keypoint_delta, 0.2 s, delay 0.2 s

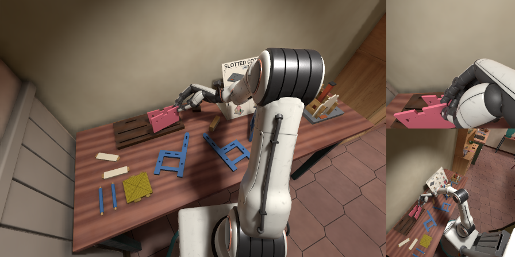R -67 585 605, -78 53 -33, -38 0 92, 0, tips 21 56 176, 34 76 178, 9 77 178, -14 60 80, -31 59 72. Base. Camera 726, 0 78 63, 100 0 0

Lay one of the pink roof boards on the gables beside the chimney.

R529454495494512529496508539t502516495i498491497m499494496r500500500l501500500 B500500500
